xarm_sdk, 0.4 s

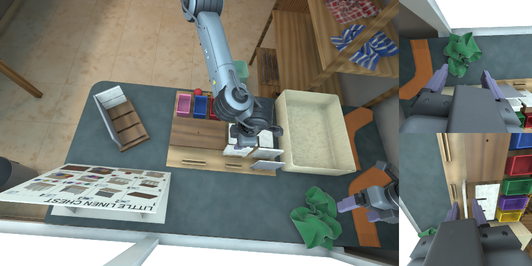R 218 -51 172, 0 1 -100, -81 -59 0, 32. L 224 351 222, 24 7 -97, 29 -96 0, 80. Base. Camera 506 -73 796, -35 -16 -92, -56 83 7
right.set_servo_cartesian([217.7, -50.7, 172.5, -179.9, 0.5, -54.0])
right.set_gripper_position(289)
left.set_servo_cartesian([224.2, 351.3, 221.9, 179.8, -14.3, 17.2])
left.set_gripper_position(723)
base.move(0.0, 0.0, 0.0)

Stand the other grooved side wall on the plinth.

right.set_servo_cartesian([198.0, 58.8, 165.5, -179.7, -0.2, -59.4])
left.set_servo_cartesian([224.3, 350.9, 221.8, 179.8, -14.3, 17.2])
base.move(0.0, -0.1, 0.0)
